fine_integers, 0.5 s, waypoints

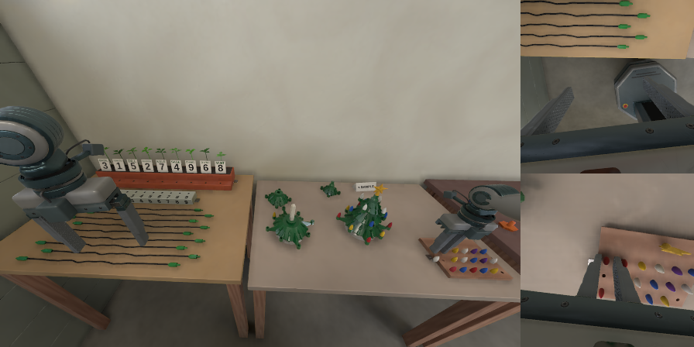R 420 -710 776, 0 0 -100, -16 -99 0, 21. L 416 300 1014, 0 0 -100, 0 -100 0, 128. Base. Camera 141 -12 1372, 81 -10 -58, -12 -99 0
41988,-70968,77555,-31277,2586,-8,2149,41601,30004,101428,-31399,-17,35,12800,0,0,0

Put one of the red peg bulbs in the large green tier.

42110,-70737,77600,-31283,2588,-29,2149,41597,30003,101430,-31402,-17,34,12800,-4,8,4
